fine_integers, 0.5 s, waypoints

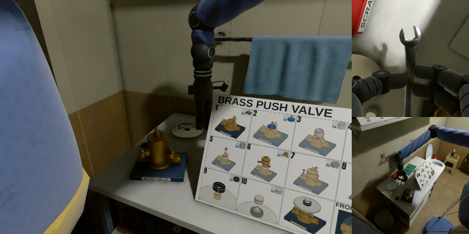R 788 -80 896, -2 -1 -100, -94 -34 2, 6, tips 0 -16 158, 15 13 160, -15 13 160. Camera 69 -281 1276, 84 36 -42, 37 -93 -4
78818,-7979,89613,25519,-17967,-192,618,0,-1603,15842,1517,1271,16006,-1517,1259,16031

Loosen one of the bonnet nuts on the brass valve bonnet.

74517,-4609,97593,25359,-17857,-610,0,0,-1180,15599,1517,870,15792,-1517,906,15855
